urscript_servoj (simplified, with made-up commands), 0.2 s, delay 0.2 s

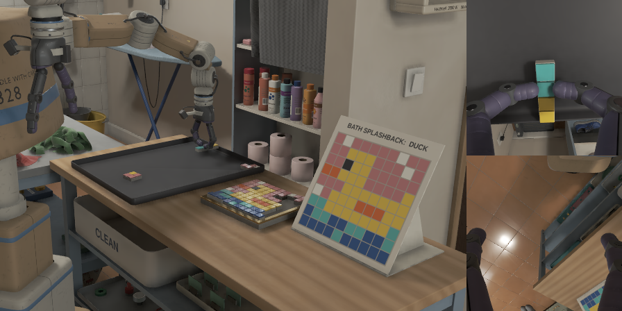R joints 154 30 -126 108 -76 50 67, 336 -268 357, 0 0 -100, 0 100 0, 126, tips 0 -74 146, 0 74 147. L joints 91 66 -120 60 -64 14 48, 341 617 23, 0 0 -100, -79 62 0, 13, tips 0 17 130, 0 -13 130. Torso joints 525. Base. Camera 987 -1349 688, -25 91 -32, 96 27 1
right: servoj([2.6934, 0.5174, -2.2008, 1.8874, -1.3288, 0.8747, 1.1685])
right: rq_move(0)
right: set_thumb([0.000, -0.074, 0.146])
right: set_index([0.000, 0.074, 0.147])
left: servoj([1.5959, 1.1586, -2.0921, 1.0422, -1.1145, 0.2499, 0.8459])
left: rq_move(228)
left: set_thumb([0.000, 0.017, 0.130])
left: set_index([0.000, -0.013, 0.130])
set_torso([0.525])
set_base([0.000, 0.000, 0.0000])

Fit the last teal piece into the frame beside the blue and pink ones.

right: servoj([2.6920, 0.5172, -2.2027, 1.8849, -1.3286, 0.8741, 1.1657])
left: servoj([1.6912, 1.1168, -1.9656, 1.1626, -1.3131, 0.1594, 1.2315])
left: rq_move(255)
left: set_thumb([0.000, 0.011, 0.127])
left: set_index([0.000, -0.005, 0.127])
set_base([0.000, 0.000, 0.0001])
